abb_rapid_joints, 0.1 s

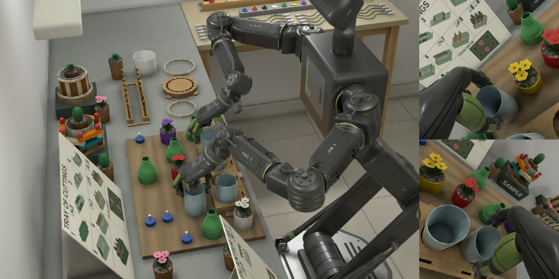R joints 93 36 -104 129 -131 89 -76, 417 -106 100, -1 -2 -100, 99 -13 0, 76, tips 15 1 124, 24 92 125, 6 92 125, -10 40 64, -22 40 57. L joints 77 45 -84 112 47 -73 64, 513 141 97, 0 0 -100, -99 13 0, 58, tips 15 -11 124, 24 -83 126, 6 -84 125, -10 -40 64, -21 -39 58. Torso joints 384. Base. Camera 707 1524 1301, -14 -80 -59, -98 20 -4
T_ROB_R: MoveAbsJ [93.3,36.3,-103.7,129.4,-131.3,88.7,-75.8], vmax, fine, tool0;
T_ROB_R: g_MoveTo 75.5;
T_ROB_R: Set_thumb [15.0,1.4,124.3];
T_ROB_R: Set_index [23.8,91.8,125.4];
T_ROB_R: Set_middle [6.2,92.0,125.2];
T_ROB_R: Set_ring [-9.9,40.5,64.1];
T_ROB_R: Set_little [-21.9,39.8,56.7];
T_ROB_L: MoveAbsJ [77.3,45.0,-83.9,112.1,47.4,-72.6,64.3], vmax, fine, tool0;
T_ROB_L: g_MoveTo 57.7;
T_ROB_L: Set_thumb [15.0,-10.6,124.4];
T_ROB_L: Set_index [24.0,-82.6,125.5];
T_ROB_L: Set_middle [6.5,-84.0,124.9];
T_ROB_L: Set_ring [-9.9,-40.1,63.8];
T_ROB_L: Set_little [-21.0,-39.1,57.8];
Set_torso [384.4];
Set_base [0.0,0.0,0.0];

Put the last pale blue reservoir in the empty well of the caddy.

T_ROB_R: MoveAbsJ [94.6,36.6,-102.6,129.8,-129.4,89.3,-76.5], vmax, fine, tool0;
T_ROB_R: g_MoveTo 75.2;
T_ROB_R: Set_thumb [14.7,1.6,124.3];
T_ROB_R: Set_index [23.8,92.6,125.4];
T_ROB_R: Set_middle [6.1,92.2,125.2];
T_ROB_R: Set_ring [-9.9,40.5,65.8];
T_ROB_R: Set_little [-21.8,40.0,57.7];
T_ROB_L: MoveAbsJ [78.3,45.0,-83.1,112.7,48.7,-73.9,64.2], vmax, fine, tool0;
T_ROB_L: g_MoveTo 42.5;
T_ROB_L: Set_thumb [15.3,-17.8,124.2];
T_ROB_L: Set_index [23.0,-78.6,125.5];
T_ROB_L: Set_middle [6.5,-79.4,124.9];
T_ROB_L: Set_ring [-9.9,-40.1,60.8];
T_ROB_L: Set_little [-20.3,-39.1,55.7];
